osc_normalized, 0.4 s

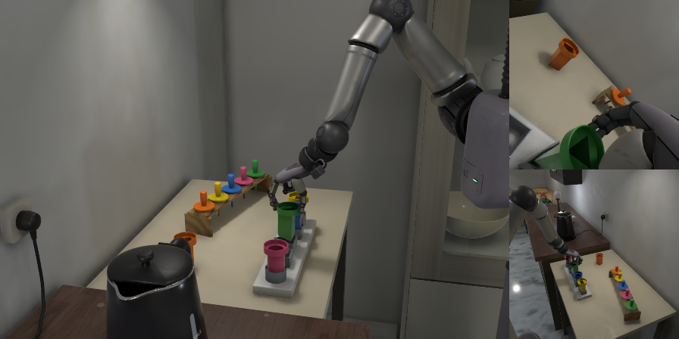R 469 -165 130, 0 0 -100, 86 -51 0, 46, tips 13 9 104, 20 68 105, 6 67 105, -9 36 47. Base. Camera 651 1008 658, -8 -94 -34, -100 10 -2

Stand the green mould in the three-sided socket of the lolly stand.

[0.000, -0.003, -0.150, 0.000, 0.000, 0.000, 0.23, 0.000, 0.000, 0.000, 0.000, 0.000, 0.000, 0.000, 0.000, 0.000, 0.000, 0.000, 0.000, 0.000, 0.000, 0.000]
